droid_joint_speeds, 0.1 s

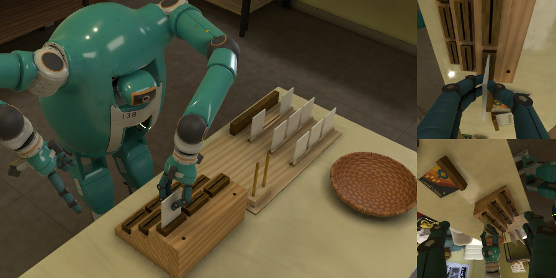R joints 71 119 -56 111 136 -69 -144, 379 -391 1095, 22 42 -88, -89 45 -1, 126, tips 0 -75 146, 12 74 147, -12 74 147. L joints 115 11 -90 55 -64 71 69, 487 -173 963, -4 -22 -97, 99 9 -6, 0, tips 0 7 145, 12 -7 146, -12 -7 146. Torso joints 467. Base. Camera 1231 -852 2025, -52 56 -64, 70 71 5

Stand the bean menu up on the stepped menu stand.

[0.00, 0.00, 0.00, 0.00, 0.00, 0.00, 0.00, 0.00, 0.000, 0.000, 0.000, 0.000, 0.000, 0.000, 0.000, 0.000, 0.000, -0.04, -0.03, -0.02, -0.01, -0.02, -0.04, 0.00, 1.00, 0.000, 0.000, 0.000, 0.000, 0.000, 0.000, 0.000, 0.000, 0.000, -0.001, 0.000, 0.000, 0.00]
